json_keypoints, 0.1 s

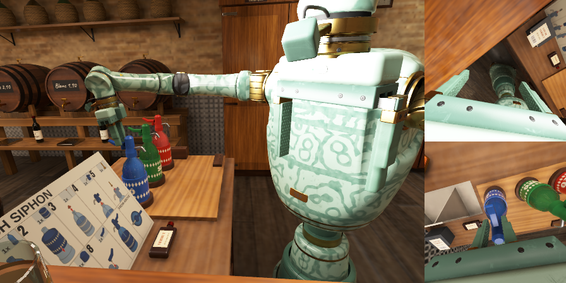R 504 -480 267, -13 12 -98, -65 -76 0, 27. L 428 222 409, 0 0 -100, 0 -100 0, 110. Base. Camera 686 374 531, -52 -79 -33, -83 56 -4
{"right": {"points": [519.4, -493.6, 384.8, 519.1, -461.9, 266.7, 488.6, -497.2, 266.5]}, "left": {"points": [427.7, 221.4, 528.8, 428.1, 156.6, 408.7, 428.2, 286.6, 409.0]}, "base": [0.0, 0.0, 0.000]}

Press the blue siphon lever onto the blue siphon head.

{"right": {"points": [519.5, -493.5, 405.2, 519.2, -461.8, 287.1, 488.7, -497.2, 286.9]}, "left": {"points": [427.5, 221.4, 528.9, 428.0, 156.6, 408.8, 428.0, 286.6, 409.0]}, "base": [0.2, 0.1, 0.000]}
